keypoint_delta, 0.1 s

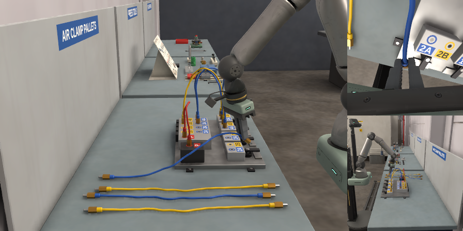R 215 427 1152, 21 97 9, -41 1 91, 10. Base. Camera 552, -1 30 95, 100 2 0

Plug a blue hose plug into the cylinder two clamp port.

R515482543446508485449507465 B500500500
